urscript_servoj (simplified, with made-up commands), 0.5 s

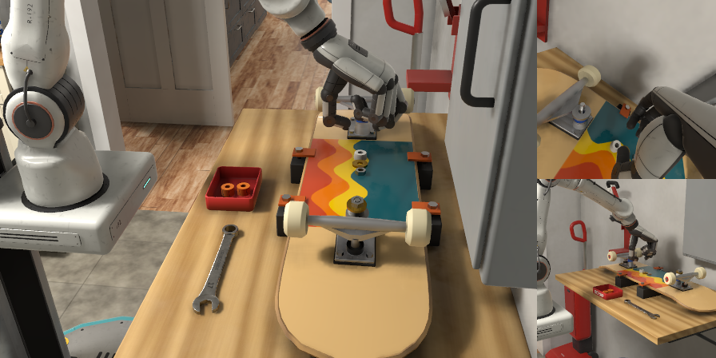R joints -8 6 112 -18 31 8, 644 82 111, -1 1 -100, 100 -1 -1, 22, tips 23 35 155, 24 96 157, 9 62 105, -14 57 94, -30 55 85. Torso joints 492. Base. Camera 647 -903 573, -16 85 -50, 99 16 -4
servoj([-0.1322, 0.1015, 1.9535, -0.3148, 0.5367, 0.1423])
rq_move(213)
set_thumb([0.023, 0.035, 0.155])
set_index([0.024, 0.096, 0.157])
set_middle([0.009, 0.062, 0.105])
set_ring([-0.014, 0.057, 0.094])
set_little([-0.030, 0.055, 0.085])
set_torso([0.492])
set_base([0.000, 0.000, 0.0000])

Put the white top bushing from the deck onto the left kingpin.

servoj([-0.1255, 0.1200, 1.9771, -0.3244, 0.4855, 0.1681])
rq_move(219)
set_thumb([0.024, 0.038, 0.154])
set_index([0.024, 0.095, 0.156])
set_middle([0.009, 0.062, 0.106])
set_ring([-0.015, 0.057, 0.094])
set_little([-0.030, 0.055, 0.084])
